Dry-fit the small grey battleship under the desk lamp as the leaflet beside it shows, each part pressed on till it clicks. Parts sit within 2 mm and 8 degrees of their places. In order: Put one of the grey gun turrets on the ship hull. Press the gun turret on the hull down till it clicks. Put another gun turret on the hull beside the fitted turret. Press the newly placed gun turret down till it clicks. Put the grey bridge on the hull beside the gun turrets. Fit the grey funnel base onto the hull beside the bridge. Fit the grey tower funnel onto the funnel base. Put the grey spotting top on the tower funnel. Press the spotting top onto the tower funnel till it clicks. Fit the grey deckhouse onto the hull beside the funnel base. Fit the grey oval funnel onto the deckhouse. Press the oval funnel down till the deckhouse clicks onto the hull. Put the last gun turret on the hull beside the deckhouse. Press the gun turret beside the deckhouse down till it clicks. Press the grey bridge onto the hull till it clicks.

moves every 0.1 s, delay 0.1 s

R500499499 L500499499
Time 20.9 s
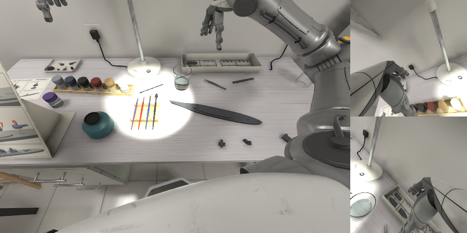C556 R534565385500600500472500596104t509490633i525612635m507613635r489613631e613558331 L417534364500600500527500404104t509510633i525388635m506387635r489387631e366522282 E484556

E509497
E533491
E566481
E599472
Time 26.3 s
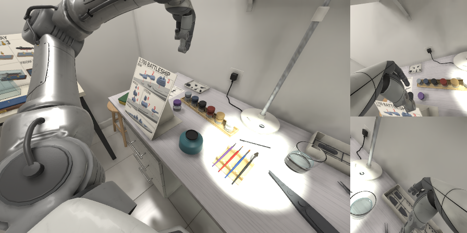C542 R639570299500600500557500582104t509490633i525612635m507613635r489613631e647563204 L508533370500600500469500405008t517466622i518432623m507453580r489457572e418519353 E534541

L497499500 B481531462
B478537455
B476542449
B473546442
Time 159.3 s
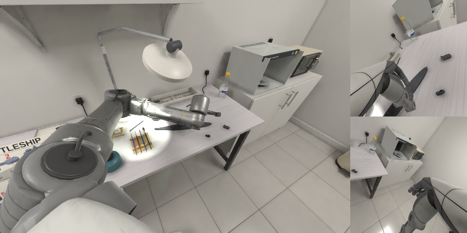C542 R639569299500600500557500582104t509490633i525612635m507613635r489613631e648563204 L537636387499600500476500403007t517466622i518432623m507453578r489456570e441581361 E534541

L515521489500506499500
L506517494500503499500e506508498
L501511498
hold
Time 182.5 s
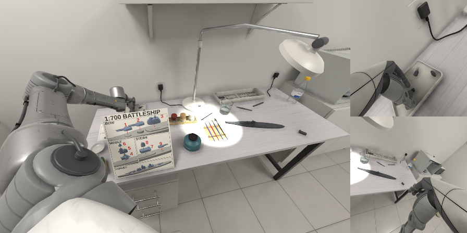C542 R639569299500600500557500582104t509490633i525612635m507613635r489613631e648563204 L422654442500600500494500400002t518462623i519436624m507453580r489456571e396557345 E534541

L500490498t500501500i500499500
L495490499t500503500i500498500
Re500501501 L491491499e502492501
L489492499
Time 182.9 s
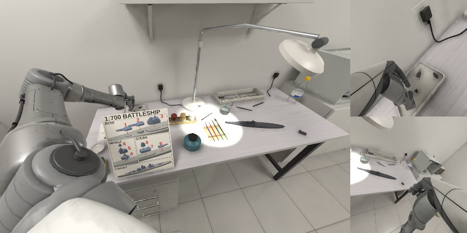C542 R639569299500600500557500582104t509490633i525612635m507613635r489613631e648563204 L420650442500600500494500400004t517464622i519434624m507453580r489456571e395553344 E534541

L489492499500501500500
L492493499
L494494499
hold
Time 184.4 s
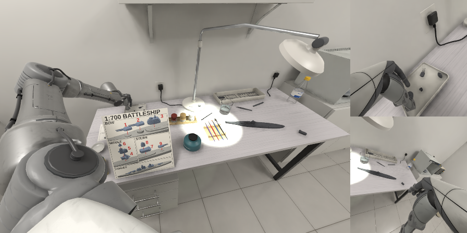C542 R639569299500600500557500582104t509490633i525612635m507613635r489613631e648563204 L417649443513599498492499400005t517465622i519434624m507453580r489456571e396550345 E534541

L505503498498502488500
L504504498498502488500
L503504499498502488500
L503503499498502489500
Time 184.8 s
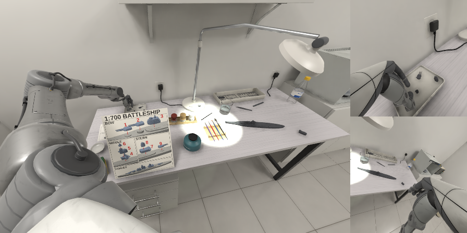C542 R639569299500600500557500582104t509490633i525612635m507613635r489613631e648563204 L420650443530595495490498401005t517465622i519434624m507453580r489456571e395557345 E534541

L505505498499501491500
L506507497499500494500
L505507497
L504506498
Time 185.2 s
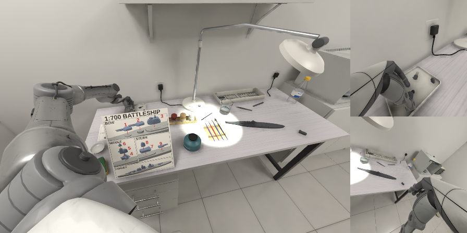C542 R639569299500600500557500582104t509490633i525612635m507613635r489613631e648563203 L422654442543590492488497401005t517465622i519434624m507453580r489456571e396566345 E534541

L503504499
L503503499
hold
hold
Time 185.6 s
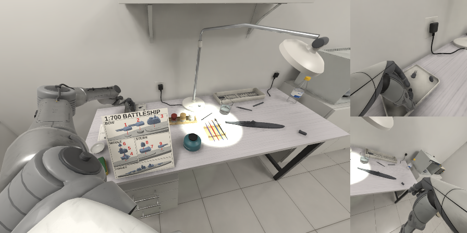C542 R639569299500600500557500582104t509490633i525612635m507613635r489613631e648563204 L423656442543590492488497401005t517465622i519434624m507453580r489456571e397568345 E534541

hold
hold
hold
hold
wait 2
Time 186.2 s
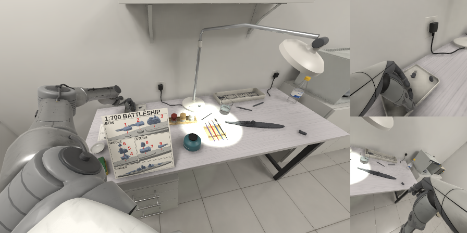C542 R639569299500600500557500582104t509490633i525612635m507613635r489613631e648563204 L423656442543590492488497401005t517465622i519434624m507453580r489456571e397568345 E534541

Lt500500499
L500499499499502500500
L500500499497503500500t500498500i500502500
Lt500496501i500506500
hold
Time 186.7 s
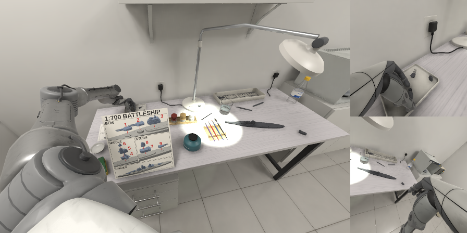C542 R639569299500600500557500582104t509490633i525612635m507613635r489613631e648563204 L423656442543590489485495401005t517465622i519435624m507453580r489456571e398569346 E534541

Lt501495500i501505500
Lt501494500i501505500
Lt501494500i501505500
Lt500498499i500502499
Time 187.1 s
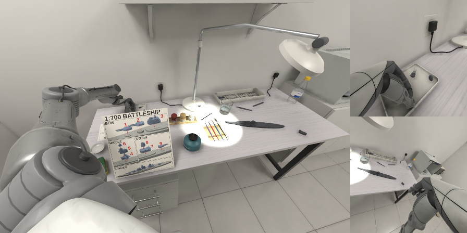C542 R639569299500600500557500582104t509490633i525612635m507613635r489613631e648563204 L423656442543590488485494401000t518460623i520441624m507453580r489456571e399569346 E534541

Lt500498498m500500498r500500498
Lm500500497r500500497
Lm500500497
Lm500500498r500500498
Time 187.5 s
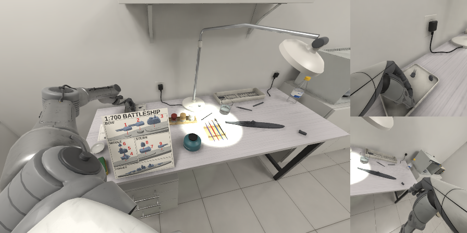C542 R639569299500600500557500582104t509490633i525612635m507613635r489613631e648563204 L423656442543590488485494401000t518460623i519441624m507453577r489456569e399569346 E534541

hold
hold
hold
L501497499
L501495499500500501500
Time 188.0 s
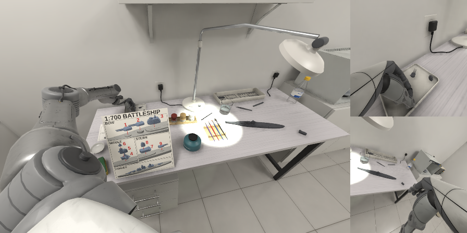C542 R639569299500600500557500582104t509490633i525612635m507613635r489613631e648563204 L423656442543590488485494401000t518460623i519441624m507453577r489456568e399569346 E534541

L501493499501500503500
L501492499501500505500
L501491499502500509500
L502491498503499512500
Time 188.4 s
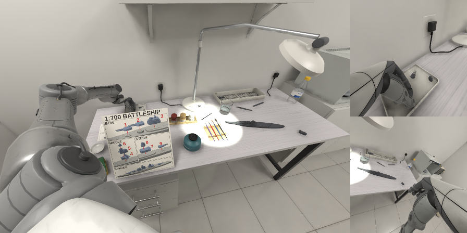C542 R639569299500600500557500582104t509490633i525612635m507613635r489613631e648563203 L424654442539591489485494401000t518460623i519441624m507453577r489456568e398566346 E534541

L502491498504499513500e504470506
L502492498504500513500
L502492499504500513500
L502493498503500512500
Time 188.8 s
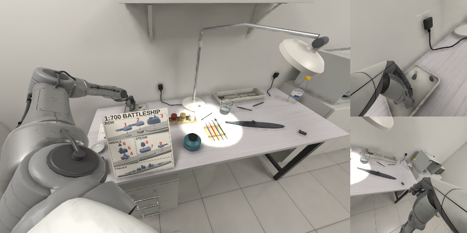C542 R639569299500600500557500582104t509490633i525612635m507613635r489613631e648562204 L423651442521597494487497401000t518460623i519441624m507453577r489456568e398553347 E534541

L502494496503500510500
L502495496503500509500
L501496497503500507500
L501496499502500505500
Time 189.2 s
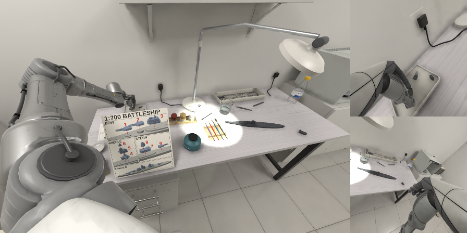C542 R639568299500600500557500582104t509490633i525612635m507613635r489613631e648562204 L424649442505600498487499401000t518460623i519441624m507453577r489456568e398548347 E534541

L501497499501500503500
hold
hold
hold
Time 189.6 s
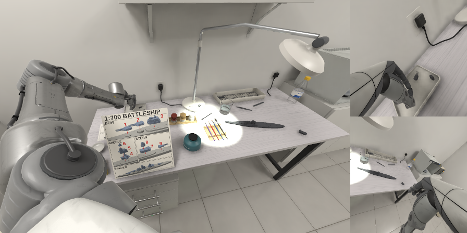C542 R639569299500600500557500582104t509490633i525612635m507613635r489613631e648562204 L424648442500600500487500401000t518460623i519441624m507453577r489456568e397549346 E534541

hold
hold
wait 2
L503489499500501500500
L509479499500504500500
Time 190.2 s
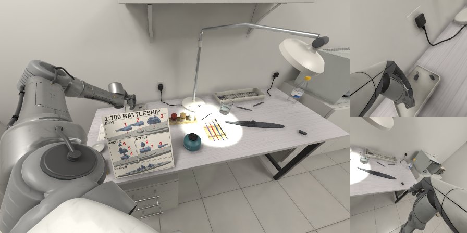C542 R639569299500600500557500582104t509490633i525612635m507613635r489613631e648562204 L424648442500600500487500401000t518460623i519441624m507453577r489456568e397549346 E534541

L524473500501512501500
L539472500500520501500
L550476498500526500500
L557481495500530500500
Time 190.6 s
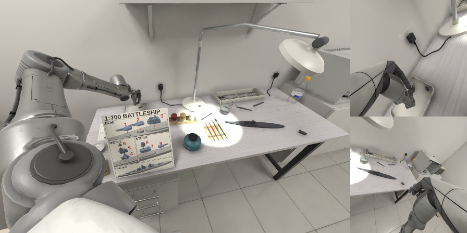C542 R639568299500600500557500582104t509490633i525612635m507613635r489613631e648562204 L436637443500600500466500406000t518460623i519441624m507453577r489456568e399543347 E534541

L559487489500533500500
L558491482499535500500
L556494474499535500500
L552496468500535500500
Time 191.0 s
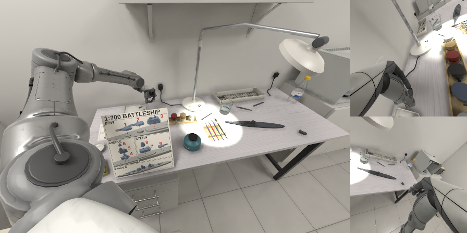C542 R639569299500600500557500582104t509490633i525612635m507613635r489613631e648562204 L464632436500600500421500438000t518460623i519441624m507453577r489456568e406543352 E534541

L548498462500534500500
L544499456499533500500e508508505
L538500452499531500500e508506506
L532500452499528500500e507504505
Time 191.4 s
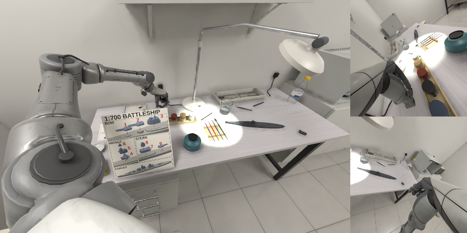C542 R639569299500600500557500582104t509490633i525612635m507613635r489613631e648563203 L481632421500600501403500478000t518460623i519441624m507453577r489456568e408546353 E534541

L523501457499523500500
L516499465499517500500
L509498475499511500500
L505497484499507500500
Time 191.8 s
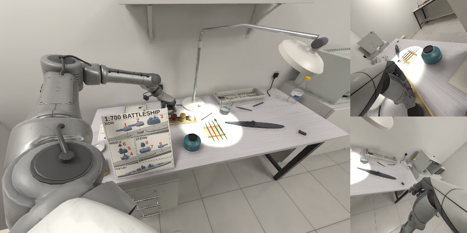C542 R639569299500600500557500582104t509490633i525612635m507613635r489613631e648563203 L491632403500600501400500510000t518460623i519441624m507453577r489456568e408546353 E534541

L502498492
hold
hold
hold
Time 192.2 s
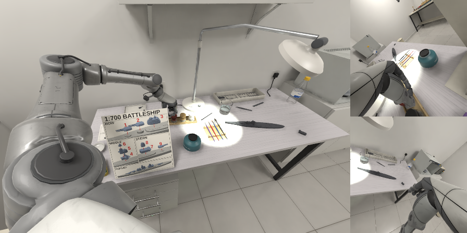C542 R639569299500600500557500582104t509490633i525612635m507613635r489613631e648563203 L492632401500600500401500513000t518460623i519441624m507453577r489456568e408546353 E534541

hold
hold
hold
L499500499
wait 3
B502499499
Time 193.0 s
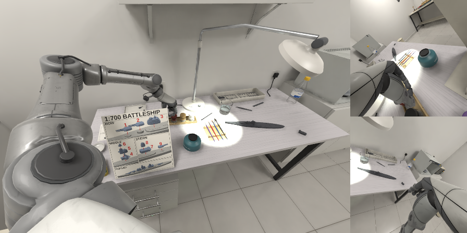C542 R639569299500600500557500582104t509490633i525612635m507613635r489613631e648563203 L491632401500600500401500513000t518460623i519441624m507453577r489456568e408546353 E534541

B508494497
B516487494
B525480491
B533475487
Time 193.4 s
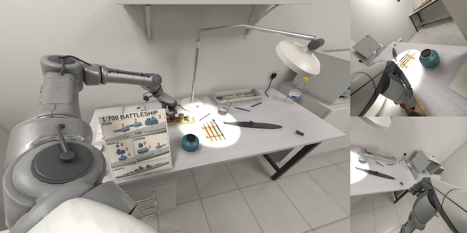C542 R640568299501600500557500582104t509490633i525612635m507613635r489613631e650563204 L492632402501600500401501513000t518460623i519441624m507453577r489456568e410546354 E535541

B539470484
B544465483
B548462482
B551460480
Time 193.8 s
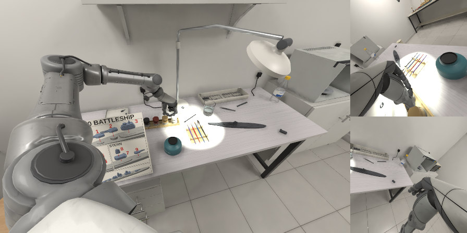C542 R639569299500600500557500582104t509490633i525612635m507613635r489613631e648563203 L492632401500600500401500513000t518460623i519441624m507453577r489456568e409546353 E534541

B552459479
B552458479
B550460480
B547463482
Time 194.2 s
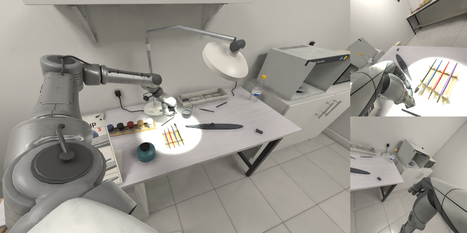C542 R639569299500600500557500582104t509490633i525612635m507613635r489613631e648563203 L491632401500600500401500513000t518460623i519441624m507453577r489456568e408546353 E534541

B542467483
B536471485
B530477488
B522483492
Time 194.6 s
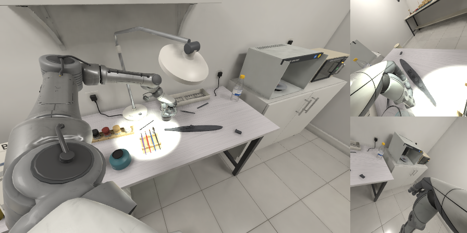C542 R639569299500600500557500582104t509490633i525612635m507613635r489613631e647563203 L491632401500600500401500513000t518460623i519441624m507453577r489456568e407546353 E534541

B513490495
B505496498
hold
hold
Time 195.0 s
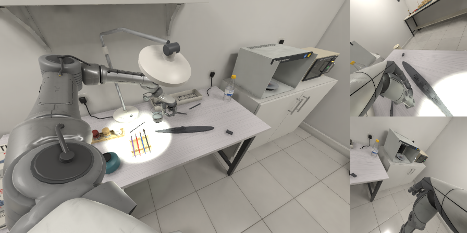C542 R639569298500600500557500582104t509490633i525612635m507613635r489613631e647563203 L491632401500600500401500513000t518460623i519441624m507453577r489456568e407546353 E534541

hold
hold
hold
hold
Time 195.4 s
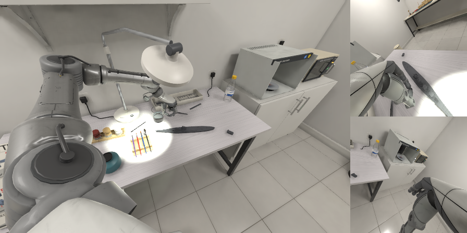C542 R639569299500600500557500582104t509490633i525612635m507613635r489613631e648563203 L491632401500600500401500513000t518460623i519441624m507453577r489456568e408546353 E534541

hold
hold
hold
L508502496500495500500
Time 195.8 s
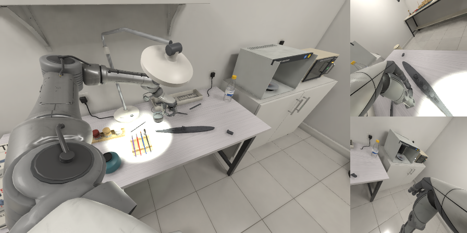C542 R639569299500600500557500582104t509490633i525612635m507613635r489613631e648563203 L491632401500600500401500513000t518460623i519441624m507453577r489456568e408546353 E534541

L517505493500490500500
L527510491500486500500
L534514491501484500500
L533516493501487500500
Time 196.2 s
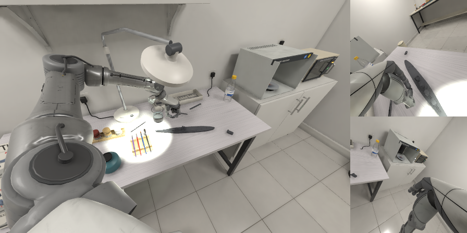C542 R639569299500600500557500582104t509490633i525612635m507613635r489613631e648563204 L498635399500600499400500499000t518460623i519441624m507453577r489456568e410546355 E534541

L527515496501492499500
L516514499501495499500
L507510500e511505505
L502505500
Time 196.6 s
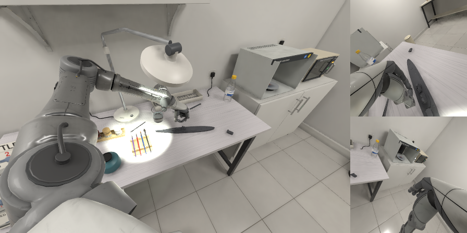C542 R639569299500600500557500582104t509490633i525612635m507613635r489613631e648563203 L509642398500600500401500485000t518460623i519441624m507453577r489456568e417549358 E534541

hold
L500499499
hold
hold
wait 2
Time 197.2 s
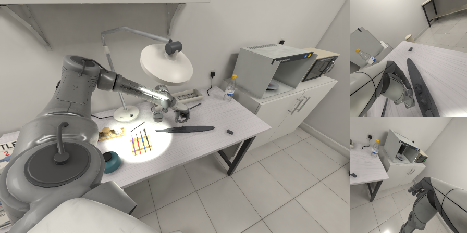C542 R639568299500600500557500582104t509490633i525612635m507613635r489613631e648562204 L510643398500600500401500485000t518460623i519441624m507453577r489456568e418548359 E534541

hold
L501499496
L503500493
L503502491500499500500
L503504491
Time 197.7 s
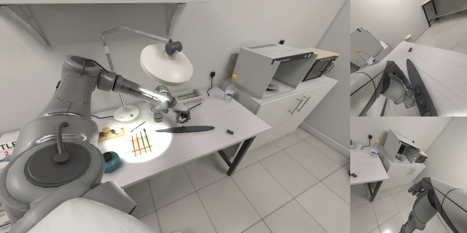C542 R639568299500600500557500582104t509490633i525612635m507613635r489613631e648562204 L511643397500600500401500485000t518460623i519441624m507453577r489456568e418549359 E534541

L502505494
L500505498
L499504500
L500502499
